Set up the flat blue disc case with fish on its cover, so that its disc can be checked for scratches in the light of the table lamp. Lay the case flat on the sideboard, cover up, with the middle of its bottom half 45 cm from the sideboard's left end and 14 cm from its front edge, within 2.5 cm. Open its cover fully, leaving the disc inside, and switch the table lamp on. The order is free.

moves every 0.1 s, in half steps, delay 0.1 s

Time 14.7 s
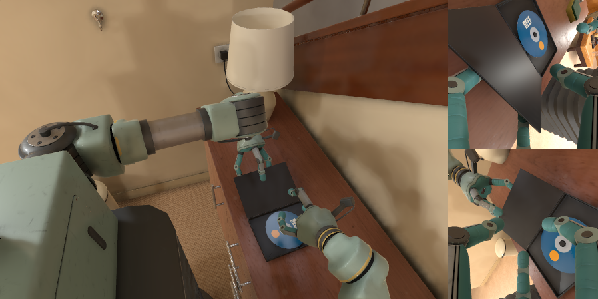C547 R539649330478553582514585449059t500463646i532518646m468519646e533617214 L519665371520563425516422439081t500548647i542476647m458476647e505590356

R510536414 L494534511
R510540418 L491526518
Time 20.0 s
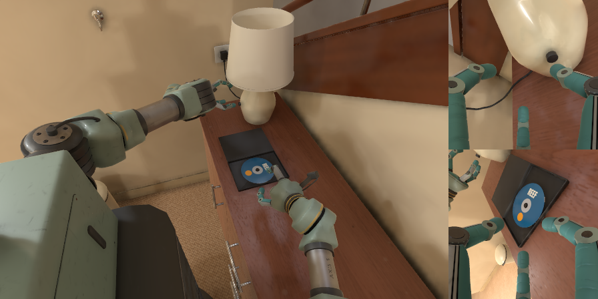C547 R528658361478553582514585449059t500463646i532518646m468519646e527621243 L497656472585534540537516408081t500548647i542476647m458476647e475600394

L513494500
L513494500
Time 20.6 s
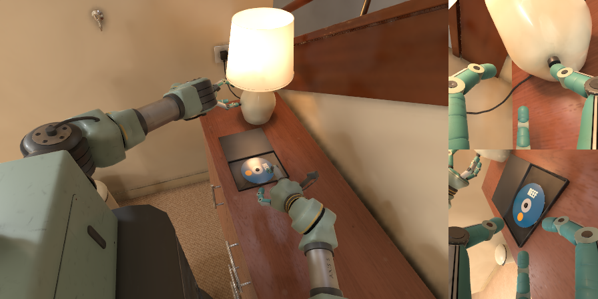C547 R528658361478553582514585449059t500463646i532518646m468519646e527621243 L499656473585535540536516408081t500549647i542476647m458476647e475600394

L500496497500500500500
hold
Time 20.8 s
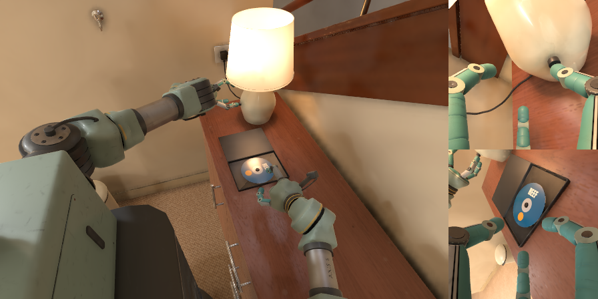C547 R528658361478553582514585449059t500463646i532518646m468519646e527621243 L500655473585535539536516408080t500548646i542476647m458476647e475600394

hold
Lt500501500
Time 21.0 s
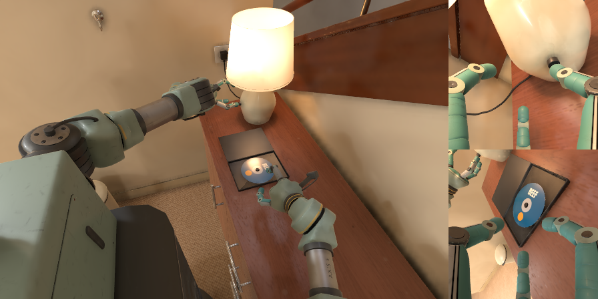C547 R528658361478553582514585449059t500463646i532518646m468519646e527621243 L500656473585535539535516408080t500548646i542476647m458476647e475600395

hold
L501496496
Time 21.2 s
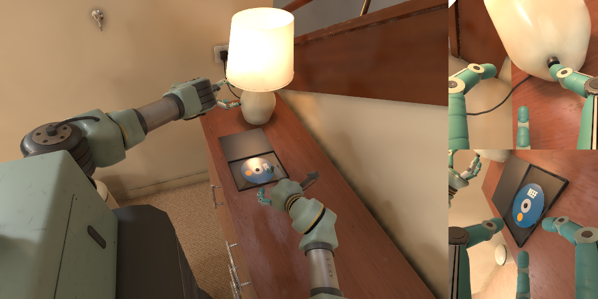C547 R529658361478553582514585449059t500463646i532518646m468519646e527621243 L500656473585535539536516408080t500548646i542476647m458476647e475600395

L499496494t500502501
L478494490
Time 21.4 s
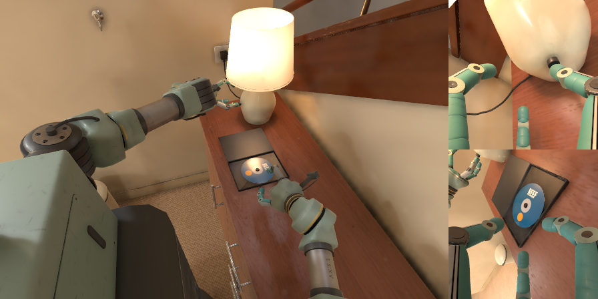C547 R528658361478553582514585449059t500463646i532518646m468519646e527621243 L500656473585535539536516408080t500548646i542476647m458476647e475600394

L450490483
L445490482t500502500
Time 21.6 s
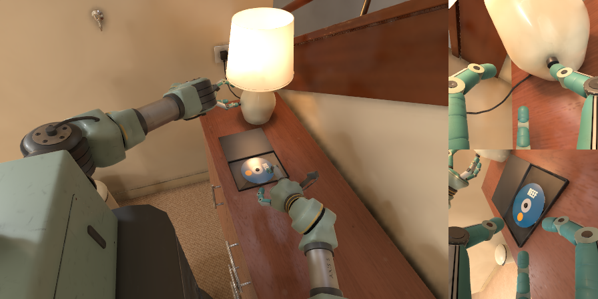C547 R529658361478553582514585449059t500463646i532518646m468519646e527621243 L497655472585535539536516408081t500549647i542476647m458476647e475600394

L462492487t500500499
hold
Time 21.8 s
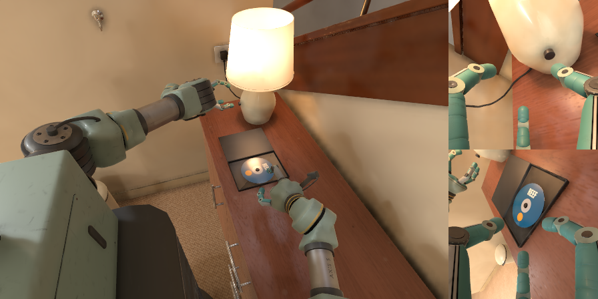C547 R528658361478553582514585449059t500463646i532518646m468519646e527621243 L493655471585535540536516408082t500550647i542476647m458476647e474600395

L495496496t500499500
hold
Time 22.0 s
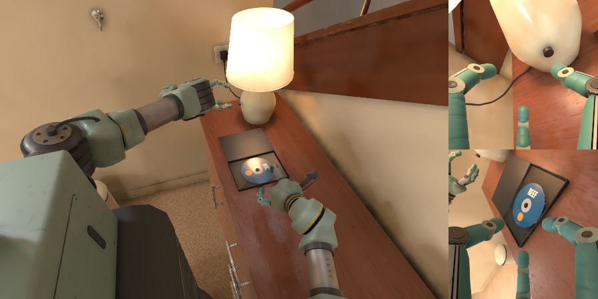C547 R528658361478553582514585449059t500463646i532518646m468519646e527621243 L492655471585535540536516408081t500549647i542476647m458476647e474600395

R498496496t500497500i503502500m497502500 L497496497t500502500i503499500m497498500
R499482479t500489500i510506500m490506500 L482484493t500511500i510494500m490494500
R504466457t500481500i517510500m483510500 L464466487t500519500i517490500m483490500
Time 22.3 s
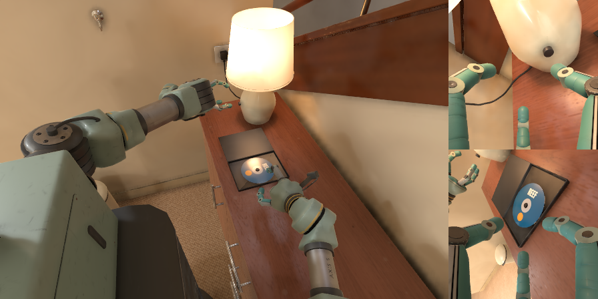C547 R528658360478553582514585449066t500459647i535520646m465521646e528621243 L492655471585535539536516408089t500553647i545474647m455474647e474600395

R506452438t500476500i521512500m479512500 L447452483t500525500i521488500m479488500
R508448429t500475500i523513500m477513500 L444446481t500521500i520489499m480488499
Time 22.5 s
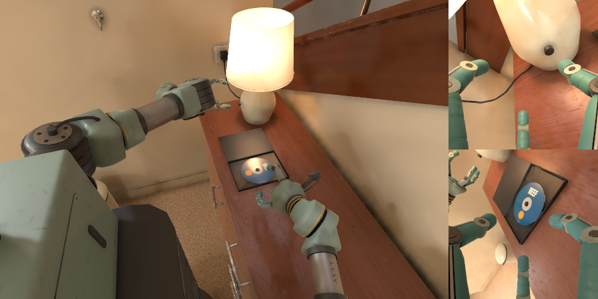C547 R529654356478553582514585449096t500444647i548528647m452528647e530619237 L488651470585535540536516408119t500568647i558466647m442466648e474599395

R508448429t500476500i523513500m477513500 L441446481t500512500
R508448432t500486501 L443446482t500507499e492500507
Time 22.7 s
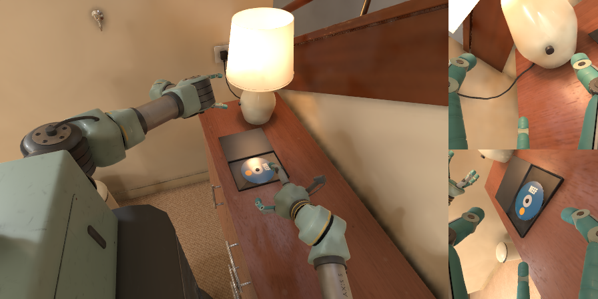C547 R530650350478553582514585449130t500427647i563536647m437536647e532617231 L483647468585535540536516408142t500580647i569460647m430460647e474598396

R506454441t500492500i508505499 L448454484
R503462451t500495499 L459462487t500501499
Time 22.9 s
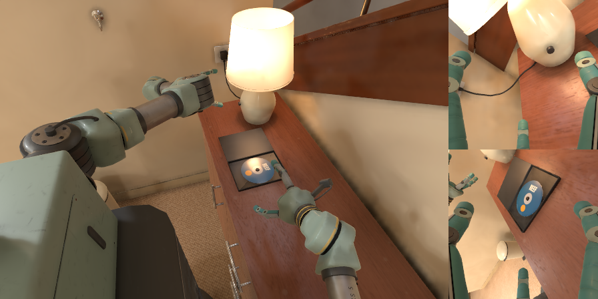C547 R531646344478553582514585449142t500420647i571541647m429541647e533614226 L478643467585535540536516408142t500582646i571459646m429459646e474598396

R501474470t500498499 L473474492
R498486483 Lt500499500
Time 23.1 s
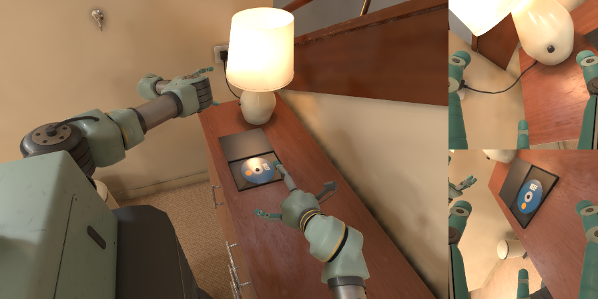C547 R531644341478553582514585449142t500418647i571541646m429541647e534613223 L476640466585535540536516408142t500582646i571459646m429459646e473598396

hold
L498496496
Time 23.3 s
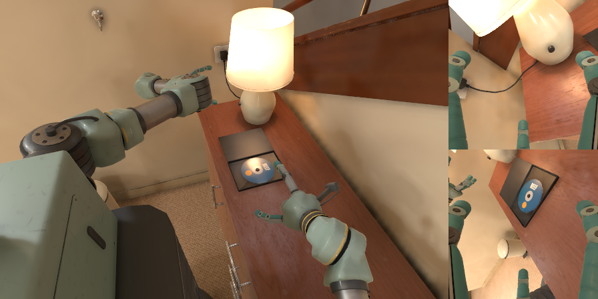C547 R531643341478553582514585449142t500419647i571541646m429541647e534613222 L475640466585535540536516408142t500582646i571459646m429459646e473598397

hold
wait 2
R500498497
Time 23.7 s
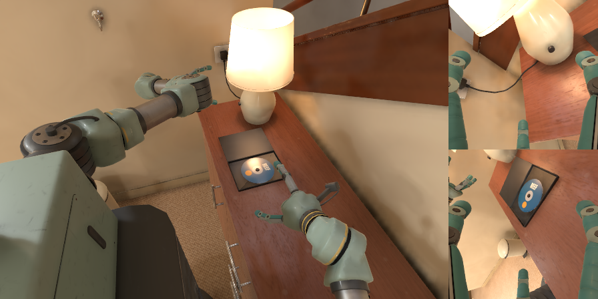C547 R531643341478553582514585449142t500419647i571541646m429541647e534613222 L475640466585535540536516408142t500582646i571459646m429459646e473598396

L498496493
R500498497
hold
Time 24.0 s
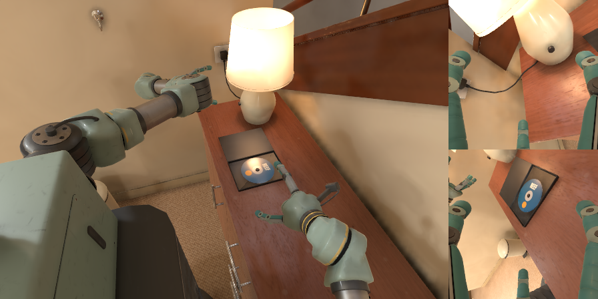C547 R531643341478553582514585449142t500419647i571541646m429541647e534613222 L475640466585535540536516408142t500582646i571459646m429459646e473598396

hold
hold
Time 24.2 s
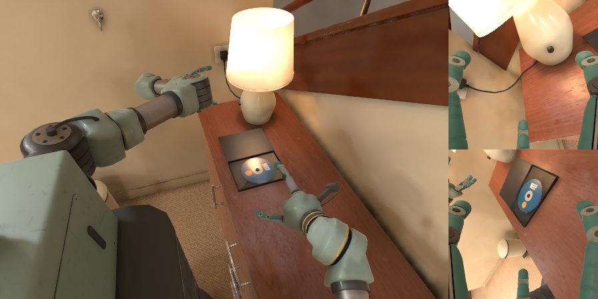C547 R531643341478553582514585449142t500419647i571541646m429541647e534613222 L475640466585535540536516408142t500582646i571459646m429459646e473598396

hold
hold
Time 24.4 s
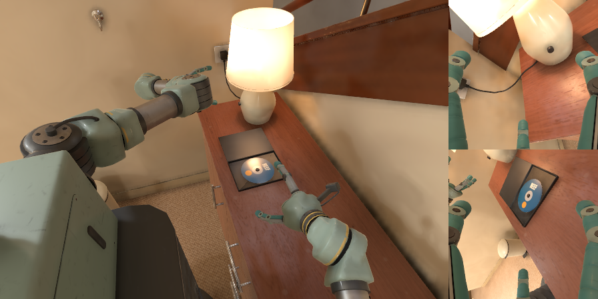C547 R531643341478553582514585449142t500419647i571541646m429541647e534613222 L475640466585535540536516408142t500582646i571459646m429459646e473598396

hold
hold
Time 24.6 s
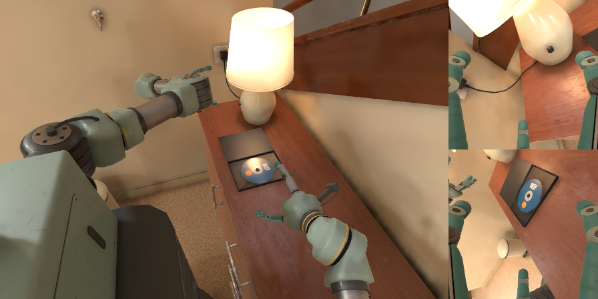C547 R531643341478553582514585449142t500419647i571541646m429541647e534613222 L475640466585535540536516408142t500582646i571459646m429459646e473598396

hold
hold
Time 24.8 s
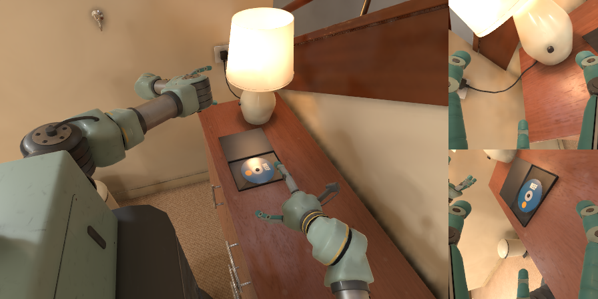C547 R531643341478553582514585449142t500419647i571541646m429541647e534613222 L475640466585535540536516408142t500582646i571459646m429459646e473598396

done
